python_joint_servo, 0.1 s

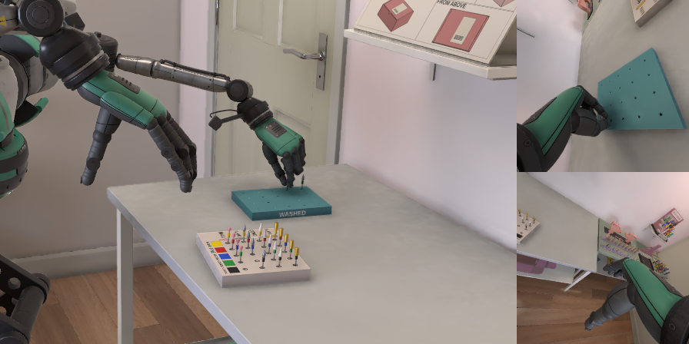R joints 69 130 -32 123 119 -65 9, 370 -418 294, 0 0 -100, 100 0 0, 96, tips 15 -12 123, 21 106 124, 4 106 125, -13 107 122, -28 104 102. L joints 103 67 -99 83 104 -39 -47, 644 365 41, 26 18 -95, -65 76 -3, 0, tips 15 -38 125, 16 -55 126, 6 -44 73, -10 -40 65, -21 -39 58. Torso joints 161. Camera 437 -1421 614, 8 95 -30, 100 -7 4
right.servo_j([1.207, 2.263, -0.556, 2.154, 2.083, -1.128, 0.159])
right.gripper.move(0.096)
right.move_thumb(0.015, -0.012, 0.123)
right.move_index(0.021, 0.106, 0.124)
right.move_middle(0.004, 0.106, 0.125)
right.move_ring(-0.013, 0.107, 0.122)
right.move_little(-0.028, 0.104, 0.102)
left.servo_j([1.791, 1.171, -1.725, 1.446, 1.816, -0.687, -0.820])
left.gripper.move(0.000)
left.move_thumb(0.015, -0.038, 0.125)
left.move_index(0.016, -0.055, 0.126)
left.move_middle(0.006, -0.044, 0.073)
left.move_ring(-0.010, -0.040, 0.065)
left.move_little(-0.021, -0.039, 0.058)
torso.move(0.161)

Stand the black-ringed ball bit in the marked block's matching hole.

left.servo_j([1.787, 1.170, -1.720, 1.439, 1.830, -0.691, -0.830])
left.move_thumb(0.015, -0.041, 0.125)
left.move_index(0.016, -0.054, 0.125)
left.move_middle(0.006, -0.043, 0.073)
